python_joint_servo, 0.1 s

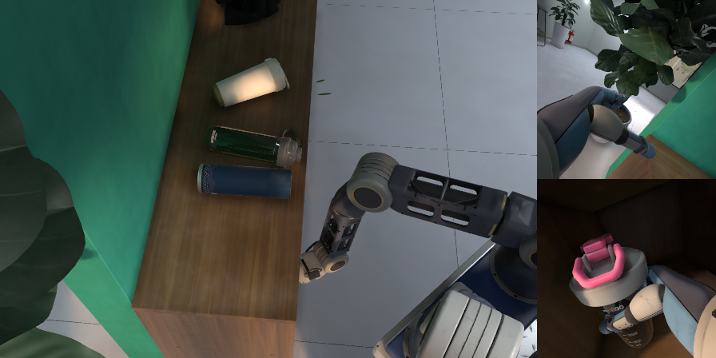R joints -25 90 9 87 -49 -64 72, 574 298 444, -38 84 -38, 91 42 1, 77, tips 12 -6 104, 17 86 105, 3 82 106, -11 81 103. L joints 96 21 -13 147 102 85 -80, 314 477 860, 99 -10 -14, -10 -100 1, 81, tips 13 10 103, 18 -89 104, 3 -89 105, -11 -90 102. Torso joints 312. Camera 174 586 1845, 42 -33 -85, -64 -77 -2
right.servo_j([-0.437, 1.566, 0.158, 1.522, -0.858, -1.113, 1.253])
right.gripper.move(0.077)
right.move_thumb(0.012, -0.006, 0.104)
right.move_index(0.017, 0.086, 0.105)
right.move_middle(0.003, 0.082, 0.106)
right.move_ring(-0.011, 0.081, 0.103)
left.servo_j([1.679, 0.362, -0.231, 2.560, 1.782, 1.485, -1.400])
left.gripper.move(0.081)
left.move_thumb(0.013, 0.010, 0.103)
left.move_index(0.018, -0.089, 0.104)
left.move_middle(0.003, -0.089, 0.105)
left.move_ring(-0.011, -0.090, 0.102)
torso.move(0.312)

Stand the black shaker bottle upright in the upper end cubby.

right.servo_j([-0.438, 1.572, 0.158, 1.514, -0.858, -1.111, 1.254])
right.gripper.move(0.062)
right.move_thumb(0.012, 0.025, 0.106)
right.move_index(0.017, 0.070, 0.108)
right.move_middle(0.003, 0.074, 0.107)
right.move_ring(-0.010, 0.075, 0.103)
